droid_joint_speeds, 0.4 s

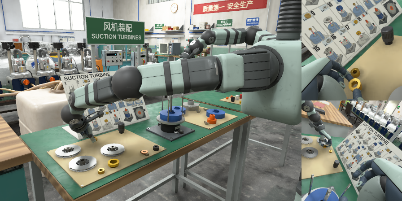R joints 115 36 72 99 37 -17 -43, 512 -17 239, -24 33 -91, 78 62 2, 28, tips 13 12 91, 13 67 92, 5 37 61, -8 34 54. L joints 82 50 70 49 27 -39 -79, 599 363 23, -12 -40 -91, -95 30 -1, 9, tips 14 -24 91, 15 -53 92, 5 -37 55, -8 -34 50. Torso joints 744. Base. Camera -164 769 416, 70 -67 -26, -69 -73 1

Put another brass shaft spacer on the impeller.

[-0.07, 0.19, -0.20, -0.33, -0.05, -0.16, -0.26, 0.65, 0.000, 0.000, 0.000, 0.000, 0.000, 0.000, 0.000, 0.000, 0.000, 0.000, 0.000, 0.000, 0.31, 0.24, 0.11, 0.97, 0.25, 0.50, 0.18, 1.00, 0.000, 0.000, -0.002, 0.000, 0.000, 0.000, 0.000, 0.000, -0.004, 0.000, -0.003, -0.004, -0.001, 0.000, 0.000, 0.000]
